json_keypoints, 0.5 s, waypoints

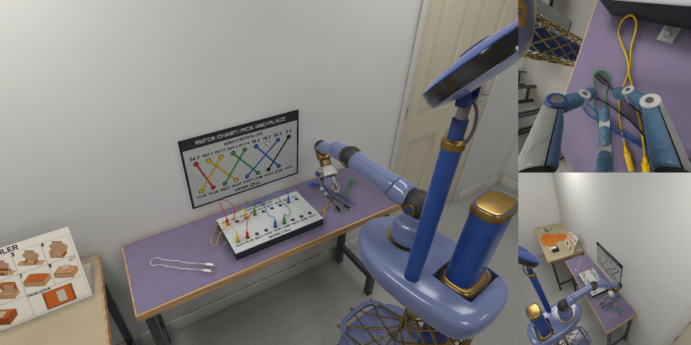R 525 -66 62, -63 21 -75, 73 -19 -66, 27, tips 0 -21 147, 19 11 147, -19 10 147. Base. Camera -408 974 1157, 69 -44 -57, -57 -82 -6
{"arm": {"points": [600.0, -90.3, 152.7, 508.0, -61.0, 77.7, 541.9, -70.1, 47.1], "thumb": [0.0, -21.2, 146.6], "index": [18.6, 10.7, 146.7], "middle": [-18.6, 10.3, 147.1]}, "base": [0.0, 0.0, 0.000]}

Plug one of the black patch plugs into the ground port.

{"arm": {"points": [601.8, -87.9, 138.5, 507.4, -58.5, 66.5, 540.1, -68.8, 34.7], "thumb": [0.0, -21.8, 146.6], "index": [18.6, 10.8, 146.7], "middle": [-18.7, 10.3, 147.1]}, "base": [0.0, -0.1, 0.000]}
